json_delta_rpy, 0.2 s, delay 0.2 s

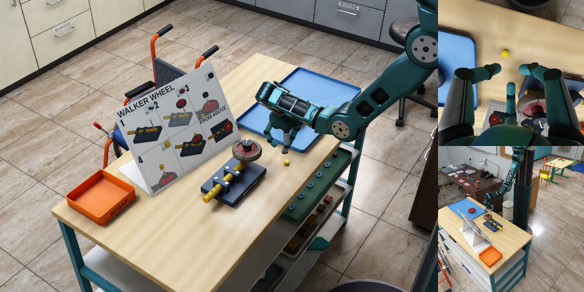R 446 -186 92, -1 1 -100, 54 84 0, 37, tips 0 -29 151, 21 12 151, -23 13 151. Base. Camera 136 1105 1201, 29 -71 -64, -93 -37 -2

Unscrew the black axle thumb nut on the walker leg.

{"arm": {"position": {"x": 29.2, "y": 16.6, "z": 30.6}, "rotation": {"roll": 0.0, "pitch": -0.1, "yaw": 2.7}, "grip": 0.28}}
